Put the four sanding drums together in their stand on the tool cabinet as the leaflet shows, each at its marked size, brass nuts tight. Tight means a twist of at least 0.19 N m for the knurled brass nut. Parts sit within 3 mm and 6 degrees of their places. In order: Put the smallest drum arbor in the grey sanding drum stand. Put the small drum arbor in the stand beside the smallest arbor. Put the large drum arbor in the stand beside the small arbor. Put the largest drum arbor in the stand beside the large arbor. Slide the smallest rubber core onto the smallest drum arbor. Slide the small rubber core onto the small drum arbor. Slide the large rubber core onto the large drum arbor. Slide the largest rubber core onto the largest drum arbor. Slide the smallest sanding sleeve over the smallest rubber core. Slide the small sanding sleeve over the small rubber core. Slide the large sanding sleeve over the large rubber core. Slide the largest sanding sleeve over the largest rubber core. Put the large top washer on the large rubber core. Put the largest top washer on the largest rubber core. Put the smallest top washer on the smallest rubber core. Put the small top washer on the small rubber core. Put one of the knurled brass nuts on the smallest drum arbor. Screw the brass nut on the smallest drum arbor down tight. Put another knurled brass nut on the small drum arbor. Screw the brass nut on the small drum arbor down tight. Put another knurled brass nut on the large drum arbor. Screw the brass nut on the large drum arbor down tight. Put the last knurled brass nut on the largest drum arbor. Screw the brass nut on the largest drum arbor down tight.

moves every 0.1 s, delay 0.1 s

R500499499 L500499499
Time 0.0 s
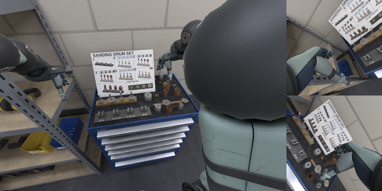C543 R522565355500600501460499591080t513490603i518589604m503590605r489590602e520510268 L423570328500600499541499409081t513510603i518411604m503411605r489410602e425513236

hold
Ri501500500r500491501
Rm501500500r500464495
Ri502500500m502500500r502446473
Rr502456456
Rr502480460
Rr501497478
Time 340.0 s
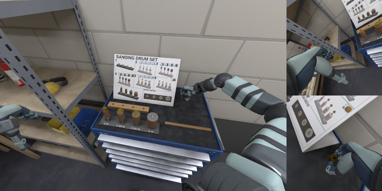C543 R565626378480598494468499595011t514522591i514554592m506537554r492534549e607569296 L420571286500600500540500409081t513510603i518411604m503411605r489410602e400523204

R479478459499484500500
R475478461499483500500r499501499
R471478464499482500500
R469479467499482500500
R467481469499482500500
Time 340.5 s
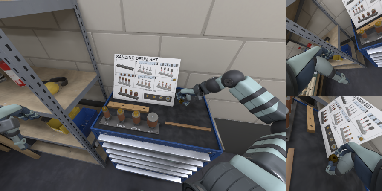C543 R550613355483598488438499578011t514522591i514554592m506537553r491535548e612575290 L420571287500600500540500409081t513510603i518411604m503411605r489410602e400523205

R465481471500482500500r500501499
R464482473500483500500
R462484474500483500500
R459486474499483500500
R458487475499483501500e485477514
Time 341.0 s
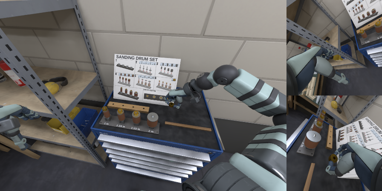C543 R532606342489598484417500556011t514522591i514554592m506537553r491536547e609567293 L420571287500600500540500409081t513510603i518411604m503411605r489410602e400523205

R460490478500485501500
R464495481500488501500
R471498484500491501500
R479502487500493500500
R487503491500496500500
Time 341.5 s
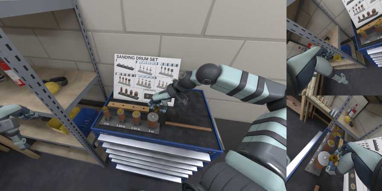C543 R514602331493598481406500535011t514522591i514554592m506537553r491536547e601555299 L420571287500600500540500409081t513510603i518411604m503411605r489410602e401523204

hold
hold
hold
R500499499
R499500499
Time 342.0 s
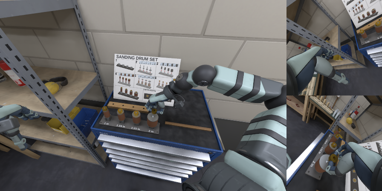C543 R512603330493598480406500533011t514522591i514554592m506537553r491536547e599554301 L420571287500600500540500409081t513510603i518411604m503411605r489410602e400523204

R498505499
R497511499
R497512500
R499510500
R500508499
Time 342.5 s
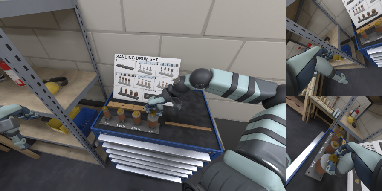C543 R510608330493598480406500533011t514522591i514554592m506537553r491536547e598554302 L420571287500600500540500409081t513510603i518411604m503411605r489410602e401523204

R500508498
R500507498
R500505499
R500503499
hold
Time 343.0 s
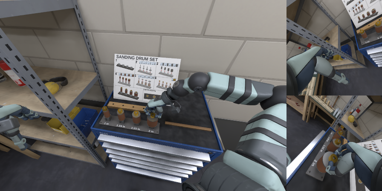C543 R510612330493598480406500533011t514522591i514554592m506537553r491536547e598556302 L420571287500600500540500409081t513510603i518411604m503411605r489410602e400523204

hold
R500500499t501504498i501495498
R500499499501500500500t501500500i500499500
R500499499506500498500t500499500i500501500
R501499498511500496500
R501499497513500495500t499499500i500501500
R501499497512500496500t499498500i500501500
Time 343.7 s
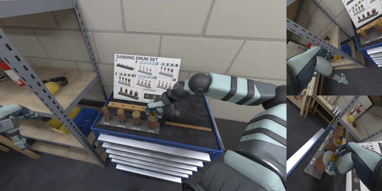C543 R511612330497600491406500533013t515521591i514556592m506537553r491536547e599555302 L420571287500600500540500409081t513510603i518411604m503411605r489410602e401523204

R501499498507500498500t499495500i499505499
Rt499494500i499508499m500499504r500499504
Rt500497500i499507499m500499506
Ri500503499m500499507r500499504
Rm499500506r500499506
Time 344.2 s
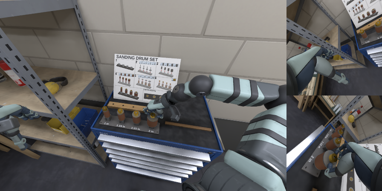C543 R511612330499600500406499533022t514516591i513564591m506536559r491535550e599554301 L420571287500600500540500409081t513510603i518411604m503411605r489410602e401523204

R500499498501499499500t500504499i500496500
R500499498501495499500t500502499i500499500
R499499499500478500500
R499500500499460500500t500504499i500497499m500500499r500500499
R500500500500452500500t500499500i500499500m501500500r501500500
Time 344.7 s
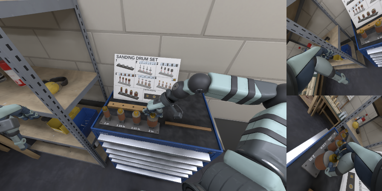C543 R511611330500600500400500501018t514518590i514562591m505536562r491534555e596553303 L420571287500600500540501409081t513510603i518411604m503411605r489410602e400523205

R500500499500451501500t500502500i500496500m500500499r500500499e472486518
R499499498500451501500t500498501i500501501m500500501r500500501
R498499498500451500500
R499499498500451500500
R499499497500451500500t500499500
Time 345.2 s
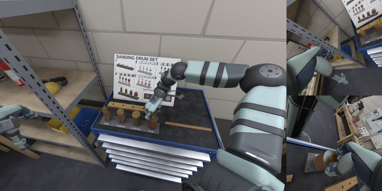C544 R511612330500600500440500420018t514518591i514561592m505536562r491534556e574541311 L420571286500600500540500409081t513510603i518411604m503411605r489410602e401523204

R498499497500451500500e425464497
R498499498500455500500e425466487
R500499498500472500500
R501499498
hold
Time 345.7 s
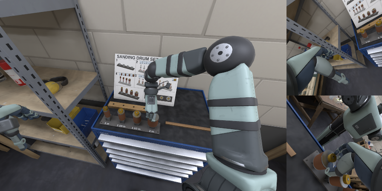C543 R511611330500600500498500400019t514518591i514561592m505536563r491534556e548527308 L421571286500600500540500409081t513510603i518411604m503411605r489410602e402522204

hold
R502500500
hold
Rt500504500i500496500
R501500499t501505500i501495500
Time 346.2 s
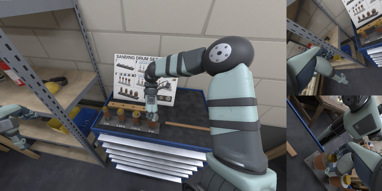C543 R511611330500600500498500400018t514518591i514561592m505536563r491534556e547527308 L420571286500600500540500409081t513510603i518411604m503411605r489410602e401523204

R502500500i501495500
Ri501495500
Ri500497500
Rt500498499i500498499
Rt500503498i501495497m500500498r500500498
Rt500507497i501491496m500500497
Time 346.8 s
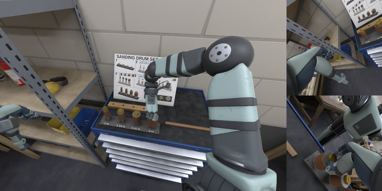C543 R511611330500600500498500400012t514521591i515556592m505536563r491534556e547527308 L420571286500600500540500409081t513510603i518411604m503411605r489410602e401523204

R501500499500511500500t501509497i502491496r500500497
R501499500500531500500t501509497i502490496m500500497
R502499500500546500500t501510497i502489496m500500497r500500498
R503499500500550500500r500500498
R503499500501551500500m500500497r500500498
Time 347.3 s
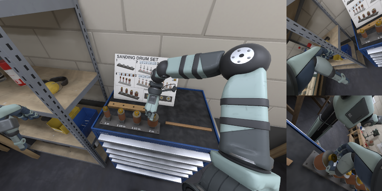C543 R511611330500600500449500414010t514523590i515555592m505536558r491534552e572536310 L420571286500600500540500409081t513510603i518411604m503411605r489410602e401523204

R502500499501551500500
R501500499500551500500m500500498r500500498
R501500499500551500500m500500498r500501498
R501500499500551500500
R501500499500551500500
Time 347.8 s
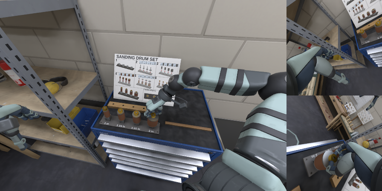C543 R511611331500600501401500483010t514523591i515555592m505537555r491534549e594547303 L420571286500600500540500409081t513510603i518411604m503411605r489410602e401523204

R501500499500550499500t502510496m500501499r500501498
R501500498500550499500
R500500498500549499500
R500500498500547499500
R500500498501545499500
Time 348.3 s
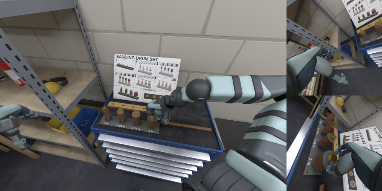C543 R511611331500600500430500571011t514523591i515555592m505537553r491536547e592541299 L420571287500600500540500409081t513510603i518411604m503411605r489410602e400523204

R500500498501544500500
R500500498500544500500
R499500499499547500500e426475496
R499500499500550500500
R500500499500551500500
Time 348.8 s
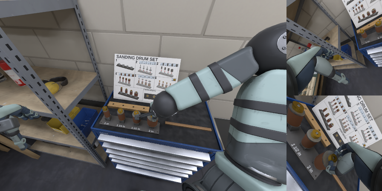C543 R512612331500600500507500600011t514523591i515555592m505538553r491536547e556519298 L420571287500600500540500409081t513510603i518411604m503411605r489410602e401523205

R500500499500552500500e446499492
R500500499500552500500e451502491
R500500499500551500500e457506493
R500501499499551501500e463510496
R500501499499551501500
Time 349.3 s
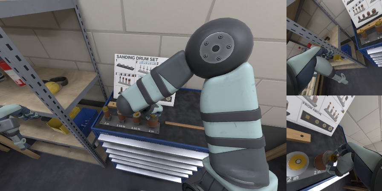C543 R512612330501600501591499542011t514523591i515555592m505538553r491536547e524519293 L420571287500600500540500409081t513510603i518411604m503411605r489410602e401523205

R500501500499551501500e477517509
R500501501499549501500
R499500501500532501500e491511508
R500500500500512501500
hold
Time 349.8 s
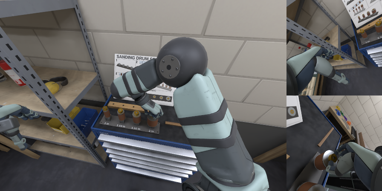C543 R511611330501600501594500467011t514523591i515555592m505538553r491536547e517525296 L420571287500600500540500409081t513510603i518411604m503411605r489410602e401523204

R500501499499500501500
hold
hold
R501500501500499501500t501508497i501491496
R501500501500498501500t500503499i500496499
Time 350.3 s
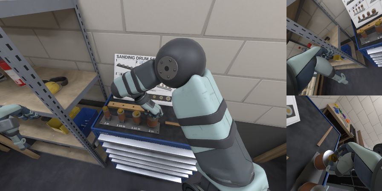C543 R511611330500600501594500467011t514523591i515555592m505538553r491536547e517525296 L420571287500600500540500409081t513510603i518411604m503411605r489410602e401523205

Rt500499500i501500500
R500501500500496500500i500501500
R501500499500478500500t500499500
R501500498500459501500t500498500i500501500
R502499498500451501500t500497500i500502500
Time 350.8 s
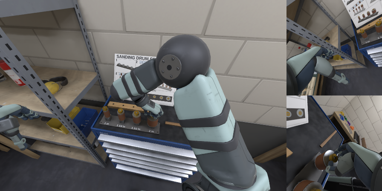C544 R511612330500600501600500500013t514521591i515557592m505538553r491536547e519521291 L420571286500600500540500409081t513510603i518411604m503411605r489410602e401522204

R502499498500450500500t499495500i499505499m500499502r500499502
R501499499500450500500t499497500i499505499m500500505r500499504
R501499500500450500500i499503500m500499506r500498505
R502500501500450501500m500500505r500499505
R502500500500450501500i500499500m500500504r500499504
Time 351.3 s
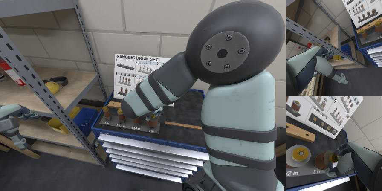C543 R512612331500600500557500582019t513517591i514562592m505536559r491534552e530512282 L420571287500600500540500409081t513510603i518411604m503411605r489410602e401523205

R502499500500450501500m500500503r500500503e549493504
R502499500501450501500r500500502
R502500500501452500500
R502500500500455500500
R501499500500456500500
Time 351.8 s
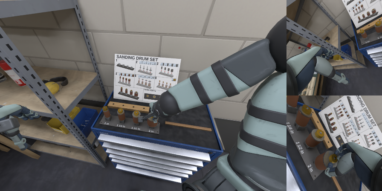C543 R511612330500600500477500597019t513517591i514561592m505536562r491534555e555511286 L420571287500600500540500409081t513510603i518411604m503411605r489410602e401523205

R501500499500456500500e570537513
R501500499500454500500
R500500500500452500500
R500499500501450500500
R500499499501449500500
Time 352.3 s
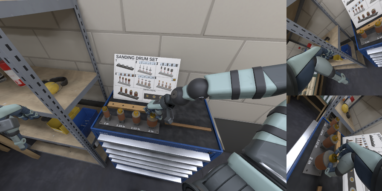C543 R511612331500600500411500545019t513517591i514561592m505536562r491534555e587529292 L420571287500600500540500409081t513510603i518411604m503411605r489410602e400523205

R499499499500449500500
R499499499500449500500
R499500498500449500500
R499500498500450500500
R499499498500450500500
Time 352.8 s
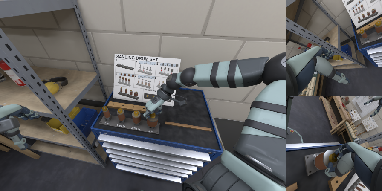C543 R511612331500600501417501444019t513517591i514561592m505536562r491534555e576530303 L420571287500600500540500409081t513510603i518411604m503411605r489410602e401523204

R500499498500450500500
R500500497499450500500
R499500497499450500500
R499499498500459500500
R500499498500479500500
